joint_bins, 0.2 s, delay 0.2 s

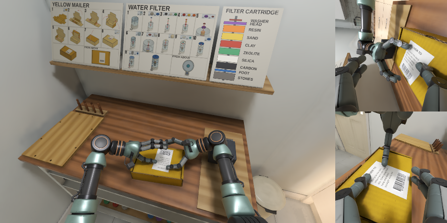R joints 20 -3 76 62 -93 -11, 519 0 956, -3 91 -42, 96 14 24, 90, tips 0 -54 146, 12 52 147, -12 53 147. L joints 11 3 94 70 -91 -74, 497 39 1002, 9 -92 -37, -4 37 -93, 110, tips 0 64 145, 12 -63 147, -12 -63 147. Torso joints 793. Base. Head 0 41. Camera 135 0 1563, 75 0 -66, 0 -100 0

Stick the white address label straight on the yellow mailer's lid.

128 128 129 128 128 128 192 128 128 128 128 128 128 128 128 128 123 124 135 124 127 129 242 128 127 128 128 128 128 128 128 128 128 128 128 128 128 128
